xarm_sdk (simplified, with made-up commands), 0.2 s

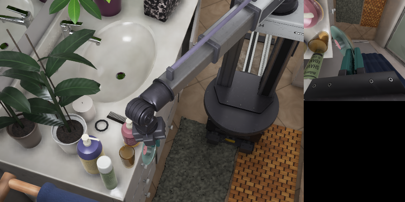R 744 -281 190, -6 22 -97, -32 92 22, 6. Base. Camera 1242 -103 1257, -51 -19 -84, -31 95 -2
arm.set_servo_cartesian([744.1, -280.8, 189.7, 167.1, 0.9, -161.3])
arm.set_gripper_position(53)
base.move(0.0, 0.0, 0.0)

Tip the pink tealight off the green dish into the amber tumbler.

arm.set_servo_cartesian([744.2, -282.9, 190.3, 166.8, 1.0, -161.3])
arm.set_gripper_position(0)
base.move(-0.1, 0.0, 0.0)
